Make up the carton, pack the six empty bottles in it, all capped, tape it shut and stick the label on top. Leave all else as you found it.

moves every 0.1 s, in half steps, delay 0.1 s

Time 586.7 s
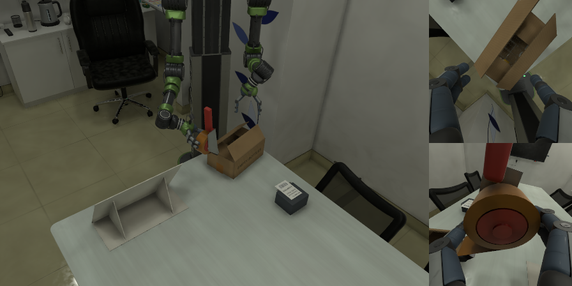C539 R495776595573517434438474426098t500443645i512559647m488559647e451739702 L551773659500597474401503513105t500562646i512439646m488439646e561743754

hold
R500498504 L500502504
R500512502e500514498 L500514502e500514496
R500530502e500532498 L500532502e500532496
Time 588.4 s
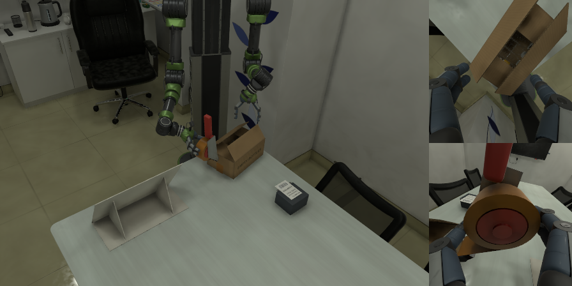C539 R495788595573517434439474426098t500443645i512559647m488559647e451749701 L551783659500597474401503513105t500562646i512439646m488439646e561753754

R503584508498498496500 L501498510500498500500
R501576510 L501498508
R501548508500498498500
R501522506
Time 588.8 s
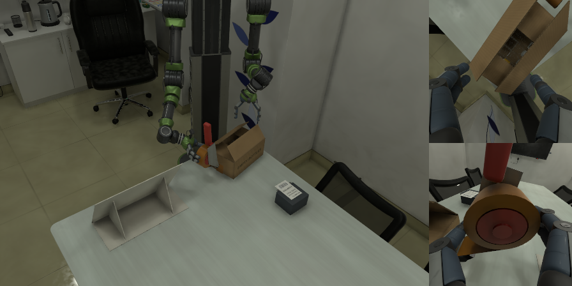C539 R495800596574515434439474425098t500443645i512558647m488559647e450747696 L551783660500597474401503513105t500562646i512439646m488439646e561753755

R500504504
L500500504
hold
hold
hold
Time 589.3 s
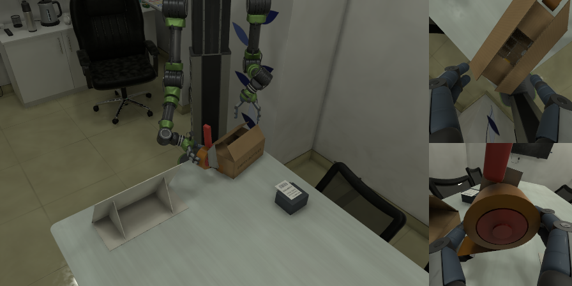C539 R495801596574515435439475425098t500443645i512559647m488559647e450747695 L551783660500597474401503513105t500562646i512439646m488439646e561753755

L498530496498502500500
R500496504 L495562488
R501496506 L495582490
R501498508500502500500 L497582494500502500500
R501498508 L498578500
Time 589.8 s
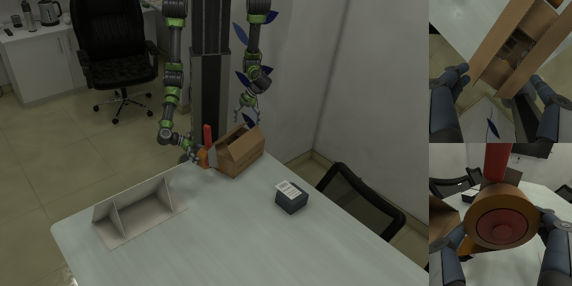C539 R495801596574515435439475425098t500443645i512559647m488559647e450747695 L550794658500596474401503514105t500562646i512439646m488439646e561752756

L500574502
R503496506 L500568504
R503496506 L500562504
R503496506 L500554504
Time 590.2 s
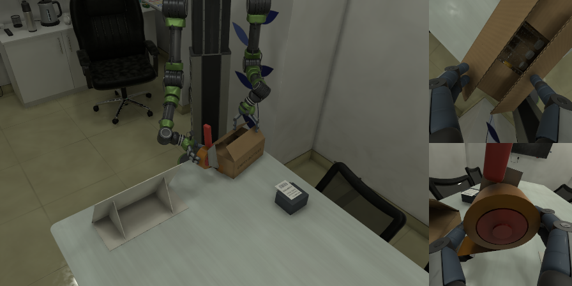C539 R495801597574515434439475425098t500443645i512559647m488559647e450748697 L550803658500597474401504514106t500562645i512439646m488438646e561752757

R503498510500502500500 L500548504m500502501
R514502523 L500540504m500503501
R528506538 L500534504m500505502
R532508541 L500528504
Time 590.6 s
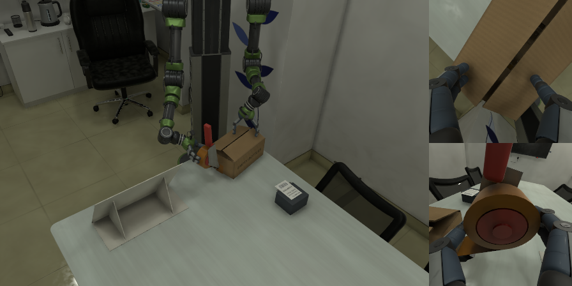C539 R496801599573515434438475426098t500443645i512559647m488559647e451749700 L550810658500596473401504514107t500562645i512439646m488436645e561752757

R529506535 Lm500506502
R518504522 Lm500506502
Lm500506502
R502500504 Lm500506502
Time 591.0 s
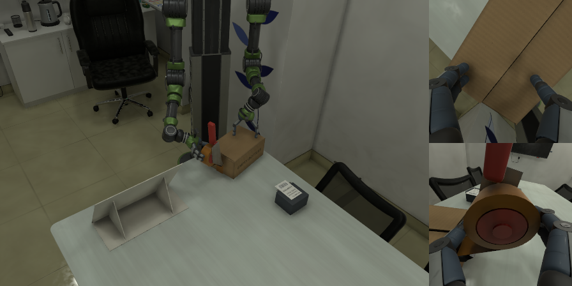C539 R501803604573515433438475426098t500443645i512559647m488559647e452750704 L550811658500596473401504513106t500562645i512439646m488437646e561752757

Lm500507502
hold
hold
R502496504
